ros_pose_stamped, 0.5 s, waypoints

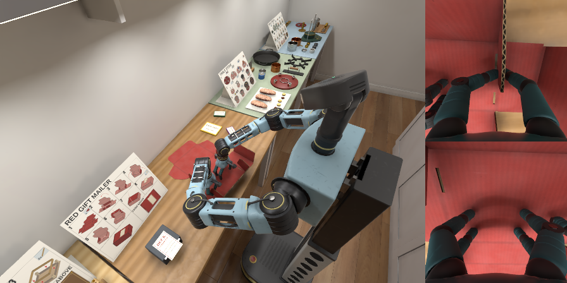R 483 -38 17, 1 0 -100, 0 100 0, 73, tips 19 -42 131, 19 47 131, -19 40 131, -19 -42 131. L 453 115 33, -13 0 -99, -1 100 0, 0, tips 18 11 134, 19 -2 124, -19 -60 131, -19 49 131. Base. Camera 21 534 1059, 46 -51 -73, -78 -62 -7
right_pose: {position: {x: 0.4827, y: -0.0381, z: 0.0167}, orientation: {x: -0.001, y: 1.000, z: 0.000, w: 0.004}}
right_gripper: {position: 0.0730}
right_thumb: {thumb_x: 0.0186, thumb_y: -0.0423, thumb_z: 0.1307}
right_index: {index_x: 0.0186, index_y: 0.0468, index_z: 0.1310}
right_middle: {middle_x: -0.0186, middle_y: 0.0402, middle_z: 0.1308}
right_ring: {ring_x: -0.0186, ring_y: -0.0420, ring_z: 0.1310}
left_pose: {position: {x: 0.4535, y: 0.1152, z: 0.0330}, orientation: {x: 0.003, y: -0.998, z: -0.001, w: 0.064}}
left_gripper: {position: 0.0000}
left_thumb: {thumb_x: 0.0178, thumb_y: 0.0112, thumb_z: 0.1338}
left_index: {index_x: 0.0186, index_y: -0.0021, index_z: 0.1239}
left_middle: {middle_x: -0.0186, middle_y: -0.0604, middle_z: 0.1310}
left_ring: {ring_x: -0.0186, ring_y: 0.0487, ring_z: 0.1312}
base: {forward: 0.0000, left: 0.0000, turn_left: 0.000}

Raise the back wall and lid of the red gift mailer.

right_pose: {position: {x: 0.4853, y: -0.0431, z: 0.0334}, orientation: {x: -0.001, y: 1.000, z: -0.001, w: 0.001}}
right_gripper: {position: 0.0719}
right_thumb: {thumb_x: 0.0186, thumb_y: -0.0439, thumb_z: 0.1313}
right_index: {index_x: 0.0186, index_y: 0.0433, index_z: 0.1312}
right_middle: {middle_x: -0.0186, middle_y: 0.0426, middle_z: 0.1310}
right_ring: {ring_x: -0.0186, ring_y: -0.0430, ring_z: 0.1311}
left_pose: {position: {x: 0.4570, y: 0.1150, z: 0.0096}, orientation: {x: 0.003, y: -0.998, z: 0.000, w: 0.063}}
left_gripper: {position: 0.0004}
left_thumb: {thumb_x: 0.0201, thumb_y: 0.0024, thumb_z: 0.1257}
left_index: {index_x: 0.0186, index_y: 0.0085, index_z: 0.1179}
left_middle: {middle_x: -0.0186, middle_y: -0.0605, middle_z: 0.1314}
left_ring: {ring_x: -0.0186, ring_y: 0.0482, ring_z: 0.1314}
base: {forward: -0.0001, left: 0.0000, turn_left: 0.000}
